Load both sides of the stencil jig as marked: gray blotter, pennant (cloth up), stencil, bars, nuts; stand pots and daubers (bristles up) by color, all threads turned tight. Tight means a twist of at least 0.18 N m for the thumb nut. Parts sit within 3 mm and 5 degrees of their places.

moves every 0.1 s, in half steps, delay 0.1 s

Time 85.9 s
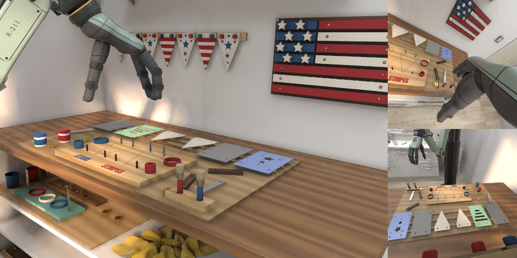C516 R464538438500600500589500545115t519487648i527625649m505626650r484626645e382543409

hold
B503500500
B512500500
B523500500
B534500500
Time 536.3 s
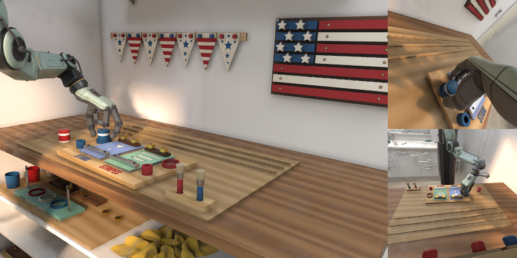C516 R425586548501600499599499485054t520520649i531593650m508593650r486548577e387517463

R454436516r500500502
R425456525
R409480534
R402496539
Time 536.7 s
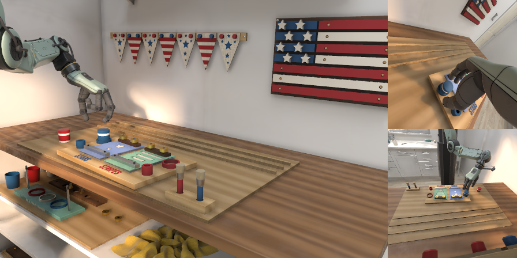C516 R413575551501600499599499485054t520520649i531593650m508593650r486549580e382515467

R400500537
R403508534501500501500
R409518531
R431534525
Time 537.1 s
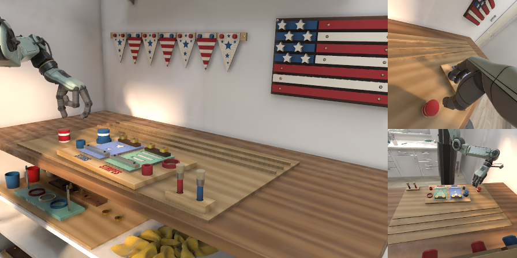C516 R392576559502600500599498485054t520520649i531593650m508593650r486549580e373509477

R466552512
R492548503
R503524500
hold
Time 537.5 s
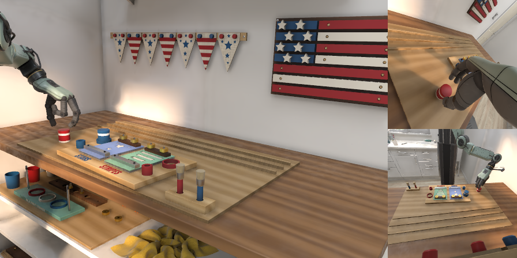C516 R385585562501600499599499485054t520520649i531593650m508593650r486549580e371506481

hold
R499498499
hold
hold
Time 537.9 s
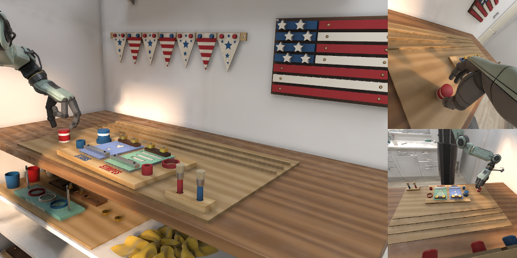C516 R385585562501600500599499485054t520520649i531593650m508593650r486549580e371506481

R500512500
R500522500
R500526500501500501500
R499526501
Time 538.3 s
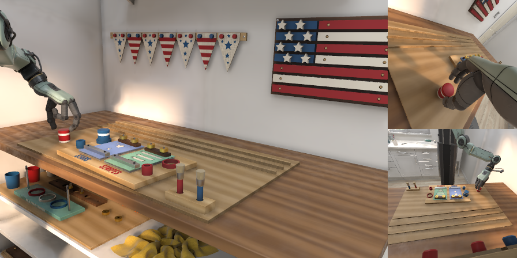C516 R385588562501600500599499485054t520520649i531593650m508593650r486549580e371505482

R499524501
R500520500t500502500i500498500m500498500
R501514499t500505500i500495500m500495500
R500508500i500495500m500495500
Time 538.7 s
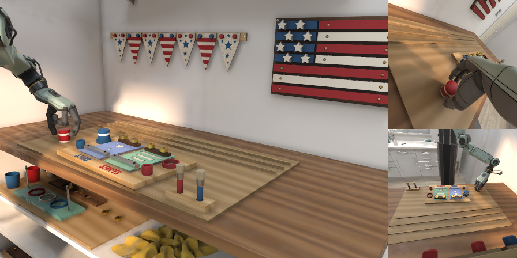C516 R385593562500600500599500485052t520521649i531592650m508592650r486549580e370503484

Rt500501500i500499500m500499500
Rt500505499i499498499m500498499r500500499
Rt499502500i500497500m500497500r500500501
Rt499505500i500493500m500493500r500500501
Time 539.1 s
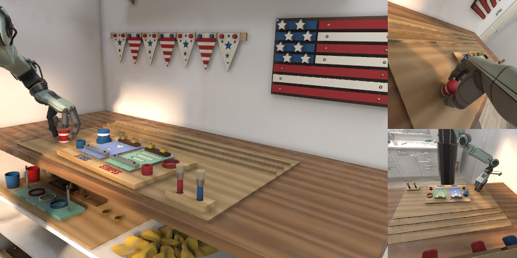C516 R385594562500600500599500485042t520526648i531587650m508587649r486549579e370503485

Ri500491500m500496500
Rt500504500i500495500m500495500
Rt500499500i500501500m500495500
Rt501504500i500499500m500499500r500500499
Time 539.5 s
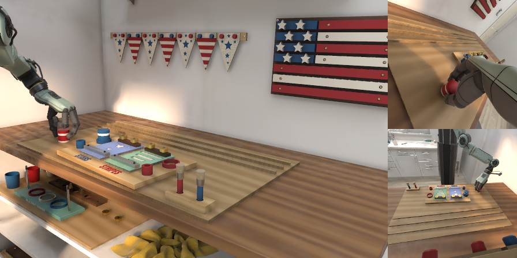C516 R385594562500600500599500485035t519527649i531582650m508581650r486549580e370503485

Rt501508498i499497499m500499499r500500496
Rt501507498m500500499
Rm500498499r500500496
R500496500t500506499r500500497
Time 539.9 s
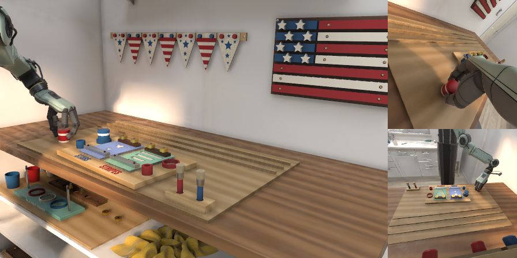C516 R385594562500600500599500485034t520529648i530582650m508582650r487549576e370503485

R500492500r500500497
R500488500r500500497
R501484499r500501497
R500478500
